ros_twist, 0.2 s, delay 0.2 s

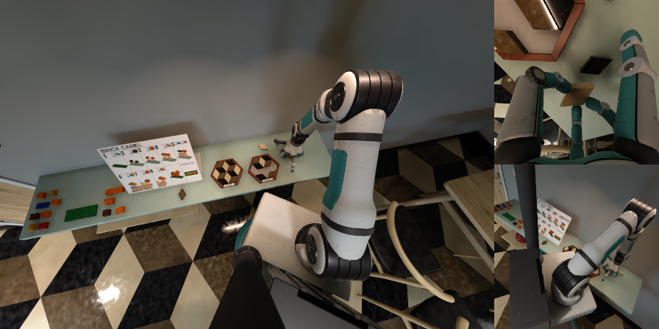R 511 162 73, 0 -1 -100, 71 -70 1, 32, tips 0 -26 134, 97 -32 142, 13 18 133, -14 19 134, -91 -30 144. Base. Camera -2 212 937, 38 16 -91, 40 -92 0

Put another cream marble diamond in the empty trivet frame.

twist: {linear: {x: -0.193, y: 0.134, z: -0.014}, angular: {x: -0.02, y: -0.02, z: -0.18}}
gripper: {position: 0.017}
thumb: {thumb_x: 0.000, thumb_y: 0.000, thumb_z: 0.000}
index: {index_x: 0.014, index_y: -0.005, index_z: -0.011}
middle: {middle_x: 0.000, middle_y: 0.000, middle_z: 0.000}
ring: {ring_x: 0.000, ring_y: 0.000, ring_z: 0.000}
little: {little_x: 0.000, little_y: 0.000, little_z: 0.000}
cmd_vel: {linear: {x: 0.000, y: 0.000}, angular: {z: 0.00}}
